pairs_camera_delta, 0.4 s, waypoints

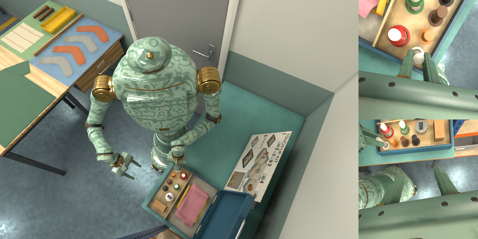R -235 278 1071, 53 56 64, -43 82 -37, 60. L -12 291 1210, -3 71 70, -95 -24 19, 19. Base. Camera 1288, -6 -44 -90

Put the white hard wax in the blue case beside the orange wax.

R: position x=+1 y=-1 z=+0 | L: position x=+1 y=+6 z=+13 grip=-3 | base forward=+0 left=+0 turn_left=+0.0
